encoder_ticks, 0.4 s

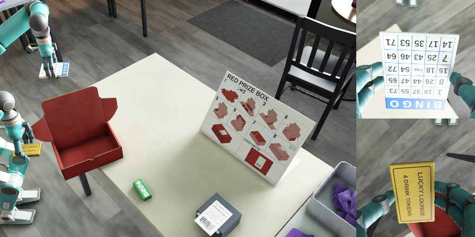R joints 122 104 -60 119 116 -106 -41, 405 -334 962, 2 -1 -100, 0 100 -1, 52, tips 0 -37 145, 12 32 146, -12 32 146. L joints 139 66 -69 109 118 -103 -10, 437 121 987, 0 1 -100, -3 100 1, 94, tips 0 58 146, 12 -53 147, -12 -52 147. Torso joints 307. Base. Camera 868 -1149 1913, 9 69 -72, 99 -11 2
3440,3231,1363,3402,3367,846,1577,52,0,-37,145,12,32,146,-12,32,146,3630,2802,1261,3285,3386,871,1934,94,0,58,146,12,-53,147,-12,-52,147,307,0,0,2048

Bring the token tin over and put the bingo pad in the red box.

3439,3234,1363,3402,3367,847,1574,37,0,-7,136,12,8,140,-12,8,140,3632,2800,1261,3285,3387,870,1936,79,0,26,144,12,-27,145,-12,-26,145,307,14,-57,2096
